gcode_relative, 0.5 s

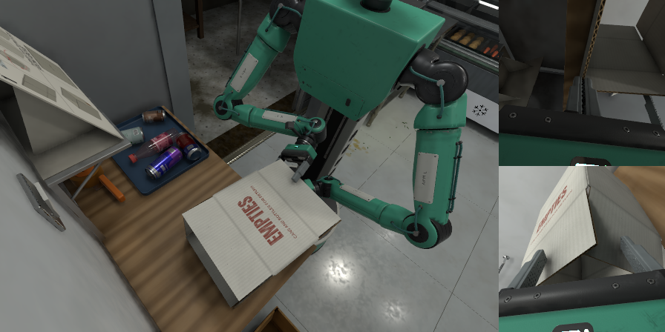R 381 50 976, 96 12 -26, -8 -76 -64, 109. L 347 53 801, 87 -50 2, -2 0 100, 2. Base. Camera 855 268 1667, -48 -37 -79, -69 72 9

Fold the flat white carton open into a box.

T1 G91 G1 X3.5 Y42.3 Z-10.8 A-7.7 B0.7 C0.0 S107.7
T2 G91 G1 X-0.1 Y0.9 Z0.0 A0.0 B0.0 C0.0 S0.0
